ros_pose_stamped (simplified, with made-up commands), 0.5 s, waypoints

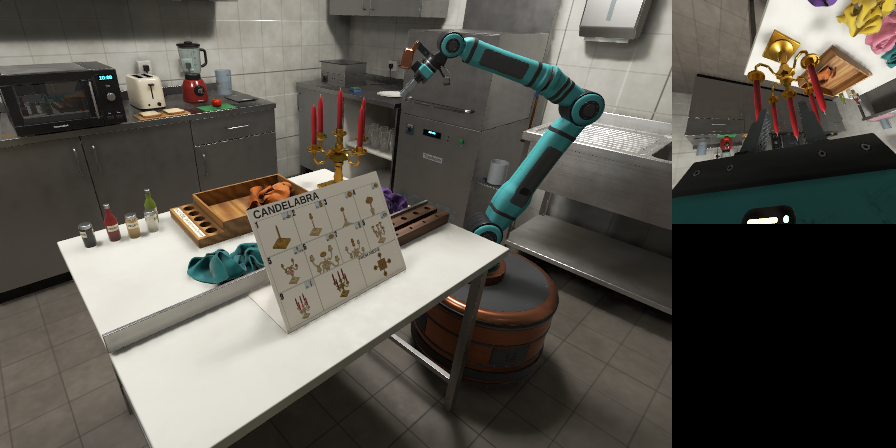R 393 216 406, 56 31 -77, -48 88 0, 40. Base. Camera -337 1586 663, 53 -70 -47, -79 -61 2
pose: {position: {x: 0.3930, y: 0.2163, z: 0.4060}, orientation: {x: -0.234, y: 0.910, z: 0.085, w: 0.331}}
gripper: {position: 0.0397}
base: {forward: 0.0000, left: 0.0000, turn_left: 0.000}

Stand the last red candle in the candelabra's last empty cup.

finished: true
